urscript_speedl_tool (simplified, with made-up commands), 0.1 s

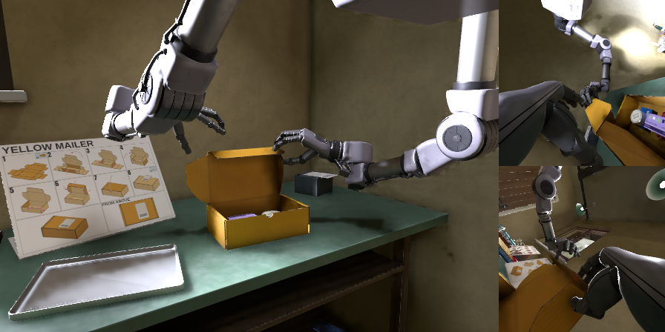R 90 133 945, -87 40 28, -47 -85 -23, 34, tips 14 25 124, 23 75 125, 5 73 125, -13 69 121, -33 70 109. L -124 76 885, 48 76 43, -86 50 9, 96, tips 15 9 124, 26 -102 125, 5 -103 125, -16 -103 122, -39 -100 104. Base. Camera 1109, 0 17 99, 100 3 0

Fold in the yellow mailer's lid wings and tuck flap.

right: speedl(in_tool([0.000, 0.000, 0.000, 0.00, 0.00, 0.00]), a=5)
right: rq_move(165)
right: set_thumb([0.001, -0.010, 0.000])
right: set_index([0.000, 0.000, 0.000])
right: set_middle([0.000, 0.000, 0.000])
right: set_ring([0.000, 0.000, 0.000])
right: set_little([0.000, 0.000, 0.000])
left: speedl(in_tool([0.004, -0.003, 0.008, 0.02, -0.03, 0.10]), a=5)
left: rq_move(0)
left: set_thumb([0.000, 0.000, 0.000])
left: set_index([0.000, 0.000, 0.000])
left: set_middle([0.000, 0.000, 0.000])
left: set_ring([0.000, 0.000, 0.000])
left: set_little([0.000, 0.000, 0.000])
set_base([0.000, 0.000, 0.00])
